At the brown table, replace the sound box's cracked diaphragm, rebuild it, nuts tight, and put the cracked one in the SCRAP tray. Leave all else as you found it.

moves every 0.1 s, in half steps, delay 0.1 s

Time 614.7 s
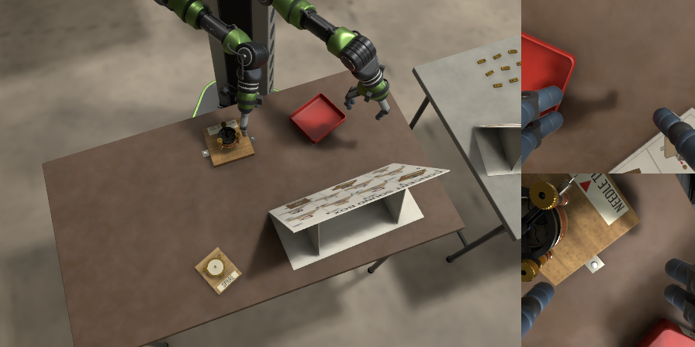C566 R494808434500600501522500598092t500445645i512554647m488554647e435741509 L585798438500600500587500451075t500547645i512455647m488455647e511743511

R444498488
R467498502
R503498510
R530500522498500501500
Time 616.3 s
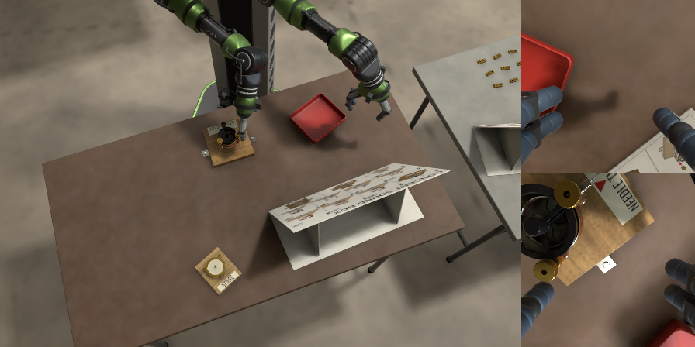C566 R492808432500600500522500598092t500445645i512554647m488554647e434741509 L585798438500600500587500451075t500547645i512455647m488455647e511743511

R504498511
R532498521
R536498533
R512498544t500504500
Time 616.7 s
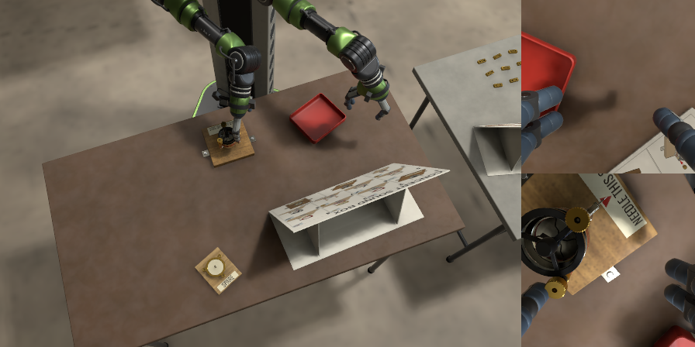C566 R491808434500600500522500598097t500440645i512554647m488554647e433742511 L584798439500600500587500451075t500547645i512455647m488455647e511743511

R486500548t500506501
R479500538t500507501
R487502519
R515500489
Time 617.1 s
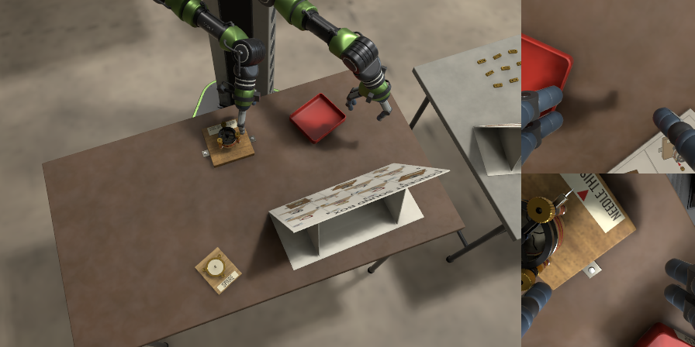C566 R491808440500600500521500598092t500446646i512554647m488554647e430743515 L585798439500600500587500451075t500547645i512455647m488455647e511742512

R539498465t500499500
R524498457t500498500
R492500461
R456500474
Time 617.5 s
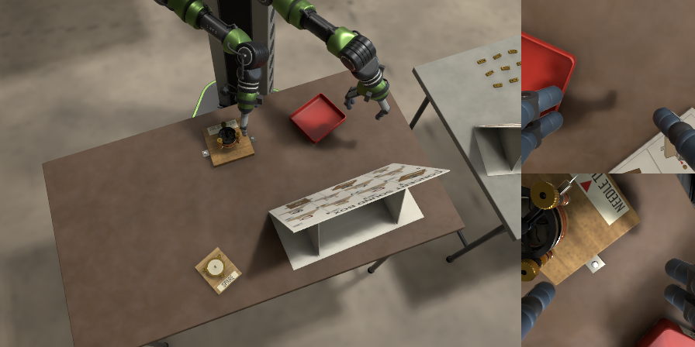C566 R495808436500600500522500598092t500446646i512554647m488554647e435741510 L584798439500600500587500451075t500547645i512455647m488455647e511743511

R444498488
R467498502
R504498511
R532498521
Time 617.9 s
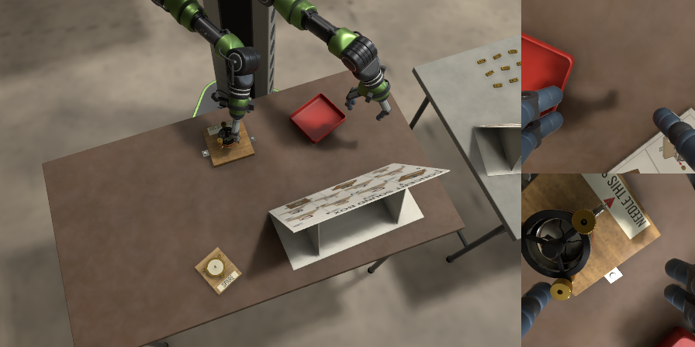C566 R488808432500600500522500598093t500445646i512554647m488554647e432742511 L585798439500600500587500451075t500547645i512455647m488455647e511742511

R536500533t500501500
R512500544t500504500
R486500548t500506500
R479500538t500506500
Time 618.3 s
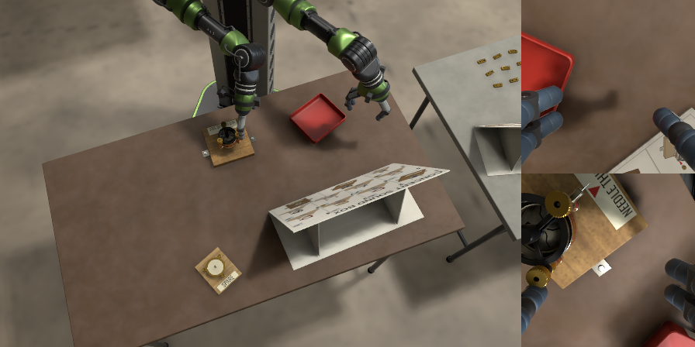C566 R492808436500600500522500598097t500440645i512554647m488554647e433742512 L585798438500600500587500451075t500547645i512455647m488455647e511743511

R489500518t500505500
R519498488t500501500
R539498465t500499500
R524500457
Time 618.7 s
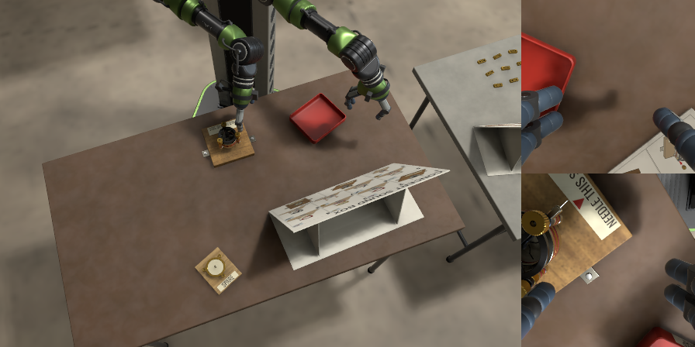C566 R492808439500600500522500598091t500447645i512554647m488554647e433742512 L584798439500600500587500451075t500547645i512455647m488455647e511743511

R491500459
R456500474t500499500
R444498488
R468498504
